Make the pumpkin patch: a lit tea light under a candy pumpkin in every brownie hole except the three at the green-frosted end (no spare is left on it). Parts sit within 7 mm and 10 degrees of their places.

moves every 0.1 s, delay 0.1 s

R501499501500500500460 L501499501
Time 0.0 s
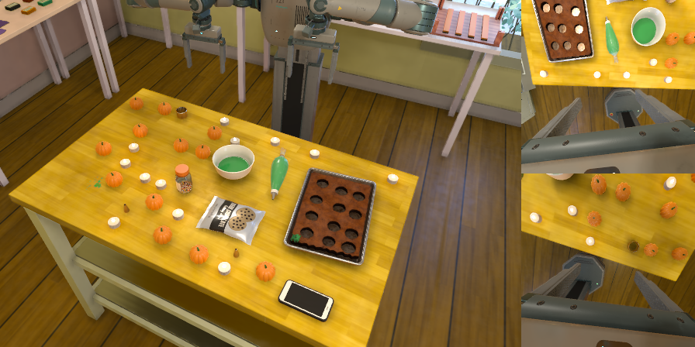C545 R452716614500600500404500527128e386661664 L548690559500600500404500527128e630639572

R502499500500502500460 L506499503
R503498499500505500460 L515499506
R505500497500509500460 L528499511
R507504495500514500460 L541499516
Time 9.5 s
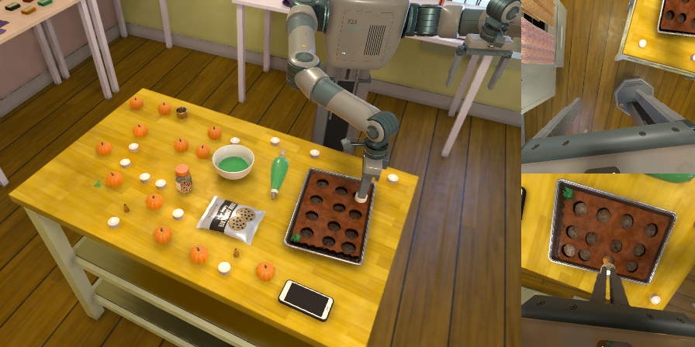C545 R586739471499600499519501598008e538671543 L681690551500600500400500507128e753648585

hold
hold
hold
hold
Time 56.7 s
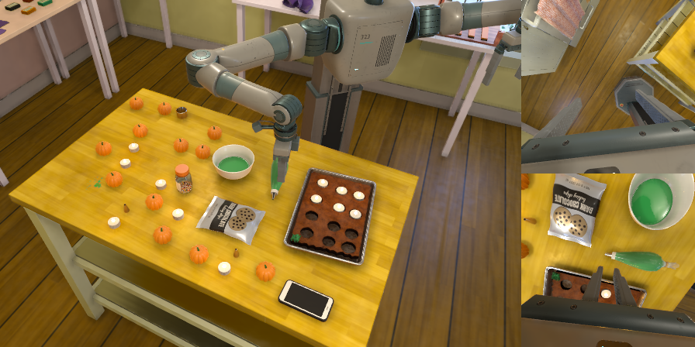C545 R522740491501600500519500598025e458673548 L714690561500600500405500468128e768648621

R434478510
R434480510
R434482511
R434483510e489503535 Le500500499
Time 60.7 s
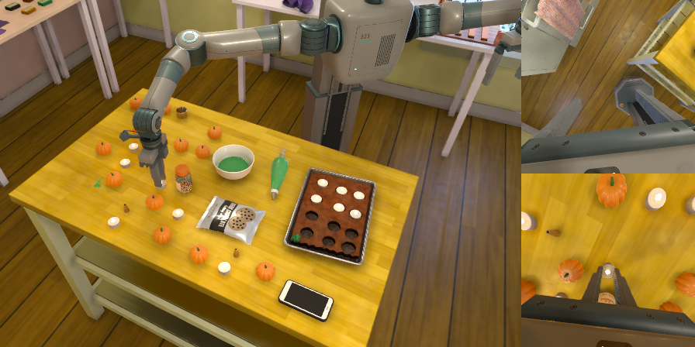C545 R419763504500600500519500598025e446676583 L713690561500600500405500468128e768648621

R501499501500500500482
hold
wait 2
R500497501
R500489501
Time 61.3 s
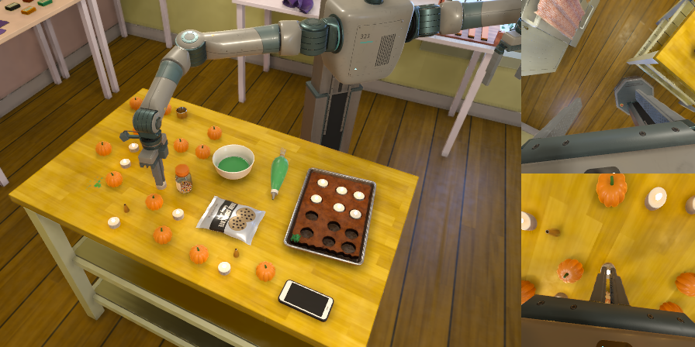C545 R420763504500600500519500598009e446676582 L713690561500600500405500468128e768648621

R501479501
R503465501
R506452501
R511442499e499498504
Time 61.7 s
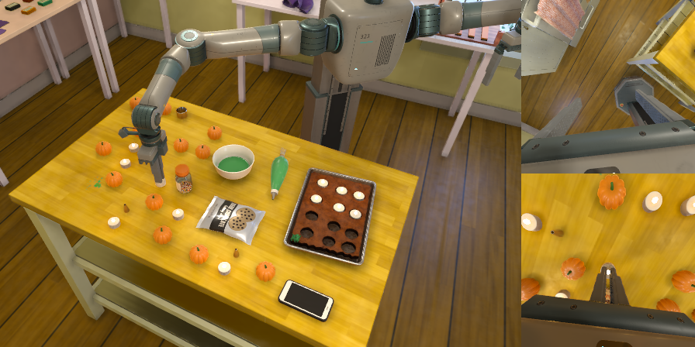C545 R420758504500600500519500598009e446675583 L713690561500600500405500468128e768648621

R518436497e500500503
R527436494
R536439491
R546447489
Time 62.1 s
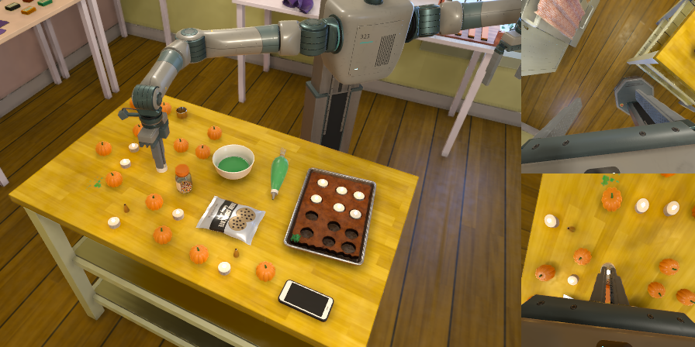C545 R425738502500600500519500598009e445675585 L713690561500600500405500468128e768648621

R554455487
R560465485
R565474484
R568484483
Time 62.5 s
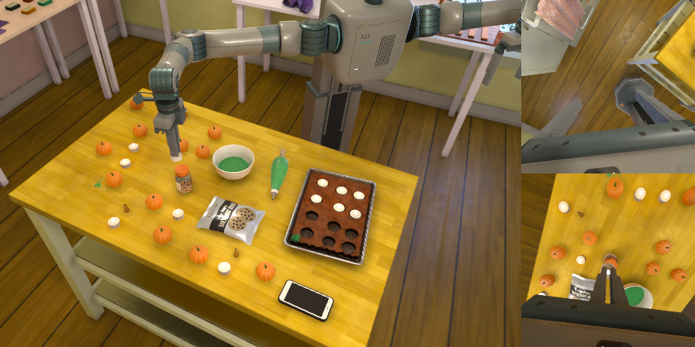C545 R441723498500600500519500598009e446673581 L713690561500600500405500468128e768648621

R569491483
R569498483
R570502483
R570507483
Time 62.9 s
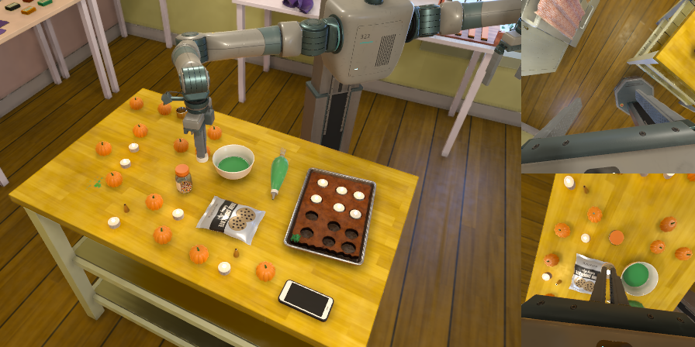C545 R464719492499600500519500598009e448672573 L713690561500600500405500468128e768648621

R569510482
R569514482
R568516483
R567519483
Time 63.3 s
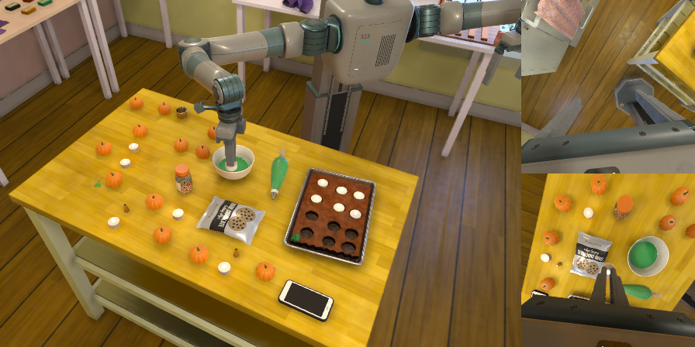C545 R489723485499600500519500598009e453671558 L713690561500600500405500468128e768648621

R566521484e521499458 Le500501499
R566523484
R565524484
R564527484
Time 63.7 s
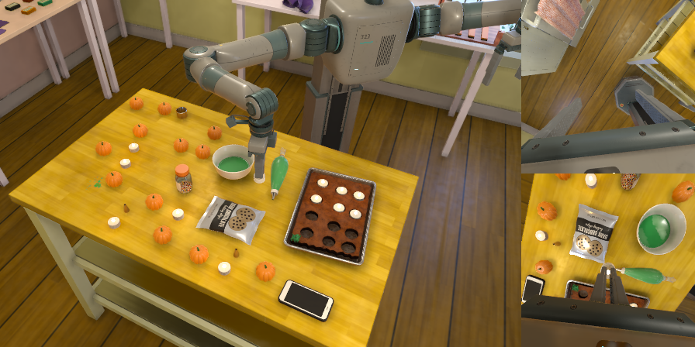C545 R509729480500600500519500598009e458671547 L714690561500600500405500468128e768648621

R563529484
R562532484
R560533484
R555534486
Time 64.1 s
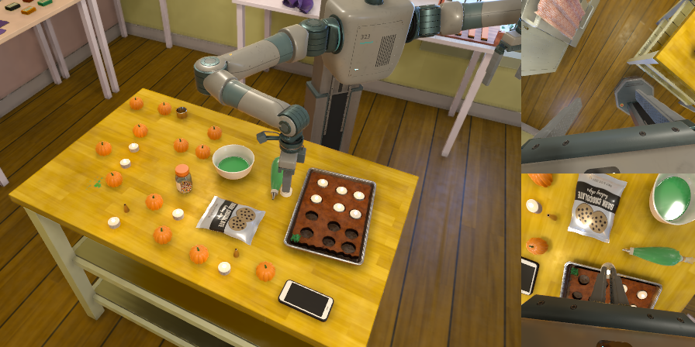C545 R530739474500600500519500598009e469673533 L714690561500600500405500468128e768648621

R548533489
R535529492
R523523495
R512514498
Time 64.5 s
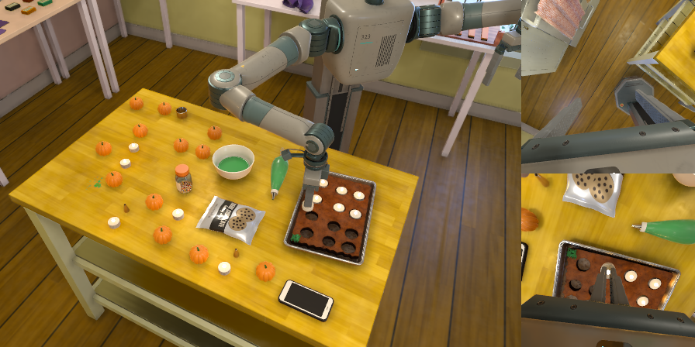C545 R547751470500600501519500598009e480678521 L714690561500600500405500468128e768648621

hold
hold
hold
hold
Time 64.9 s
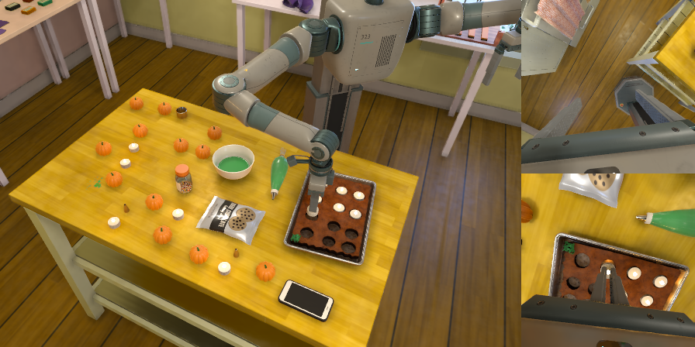C545 R550754469500600500519500598009e482679520 L714690561500600500405500468128e768648622

hold
hold
R499500500
hold
hold
R500499501
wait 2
R500507502
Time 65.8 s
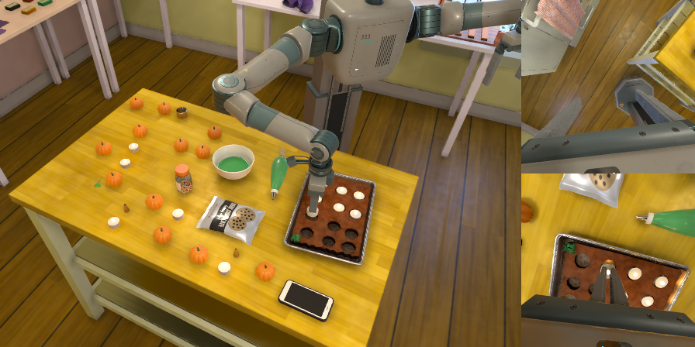C545 R550755469500600500519500598009e482679520 L714690561500600500405500468128e768648621

R500514502e504503497
R500518502
R500516501
R500512501
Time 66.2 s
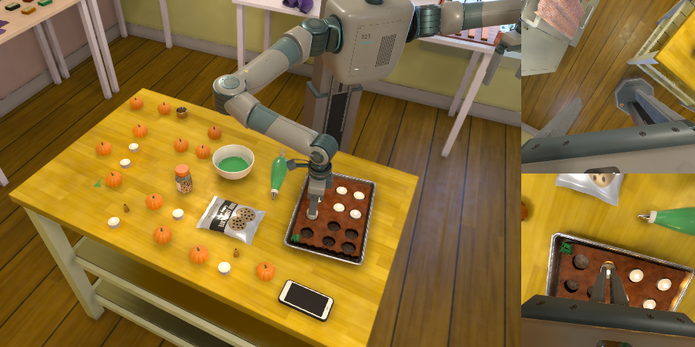C545 R550759469500600500519500598009e482680520 L714690561500600500405500468128e768648622

R500507501
R500504501
R500502501500500500513
hold
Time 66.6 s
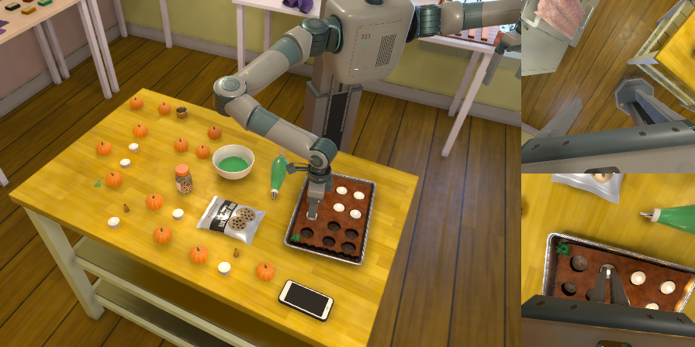C545 R550762469500600500519500598014e482681519 L714690561500600500405500468128e768648622

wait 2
R500498501
R499491501
R496482501
R483477502
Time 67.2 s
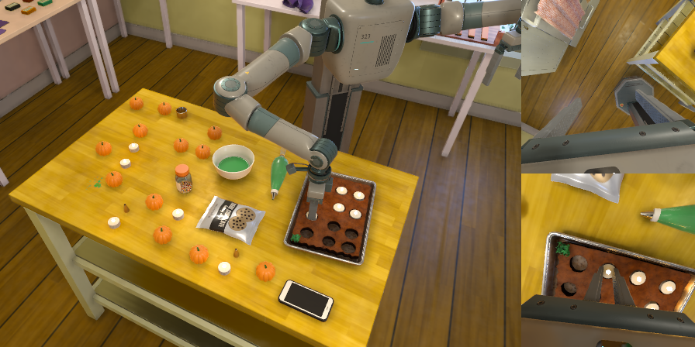C545 R550762469500600500519500598022e482681519 L714690561500600500405500468128e768648622

R468476502500500500503
R451479502
R440483503
R435488503
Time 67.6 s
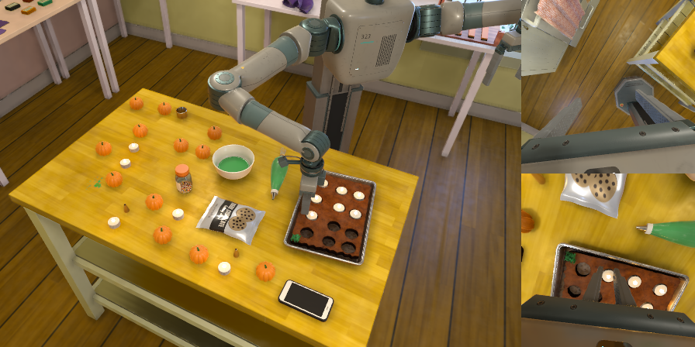C545 R541754469500600500519500598025e477678524 L714690561500600500405500468128e768648622

R433490503
R433493502
R432494502
R432495503
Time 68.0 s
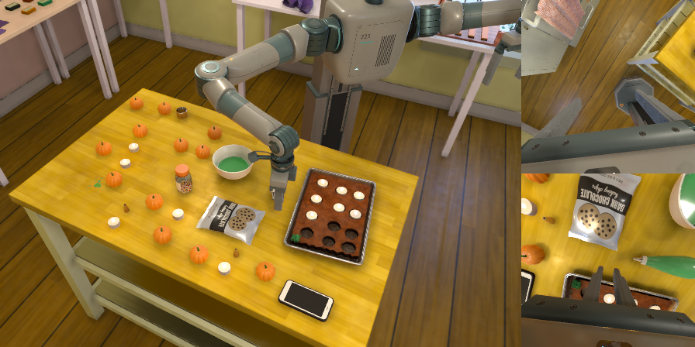C545 R519751469501600500519500598025e466677536 L714690561500600500405500468128e768648622

R432496503
R432497503
R432498503
R432499502
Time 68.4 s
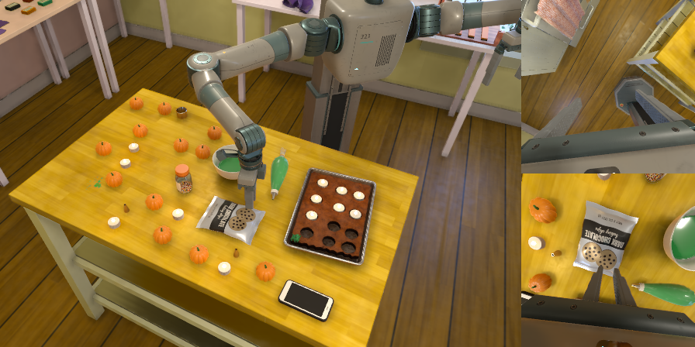C545 R497750469501600500519499598025e459675546 L713690561500600500405500468128e768648622

R432500502
R432501502
R433502503
R433504503
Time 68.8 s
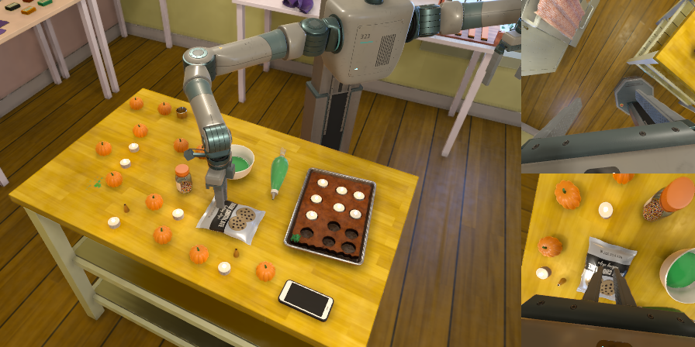C545 R474750470501600501519499598025e456675552 L713690561500600500405500468128e768648621

R434506503
R438509503
R445511503
R459513502
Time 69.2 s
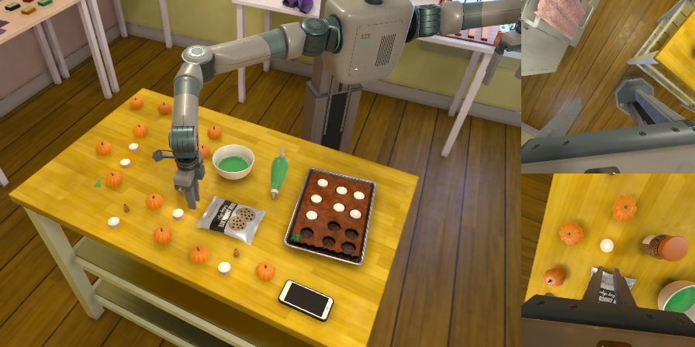C545 R451752470501600501519499598025e455675554 L713690561500600500405500468128e768648621

R472513501
R486509501
hold
hold
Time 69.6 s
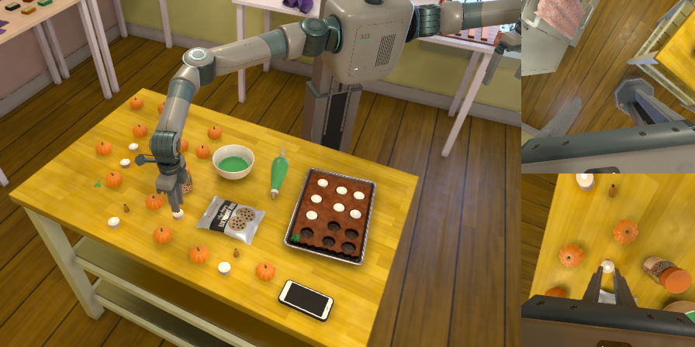C545 R440757470501600500519499598025e456676553 L713690561500600500405500468128e768648621

hold
hold
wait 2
R502498502
hold
